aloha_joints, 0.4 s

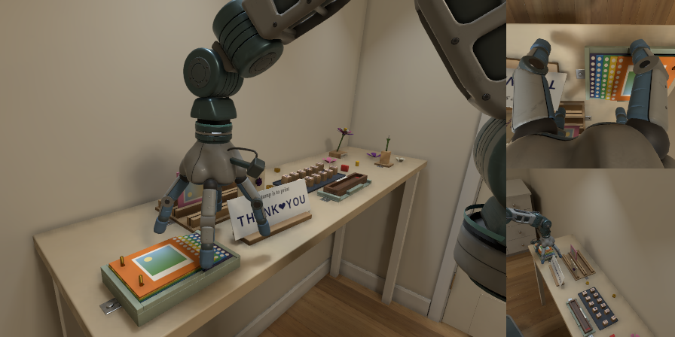R joints -21 22 27 102 0 50 -33, 615 58 858, 2 0 -100, 84 54 1, 160, tips 0 -94 157, 93 0 158, 0 93 158, -94 0 157. Torso joints 541. Base. Camera 330 420 1106, 47 -83 -29, -86 -51 4
[-0.372, 0.377, 0.469, 1.776, 0.001, 0.881, -0.577, 1.00, 0.000, -0.094, 0.157, 0.093, 0.000, 0.158, 0.000, 0.093, 0.158, -0.094, 0.000, 0.157, 0.541, 0.000, 0.000, 0.000]

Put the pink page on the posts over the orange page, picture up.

[-0.400, 0.419, 0.343, 1.818, 0.037, 0.860, -0.759, 1.00, 0.000, -0.093, 0.158, 0.093, 0.000, 0.157, 0.000, 0.094, 0.157, -0.093, 0.000, 0.158, 0.540, 0.000, 0.000, 0.000]
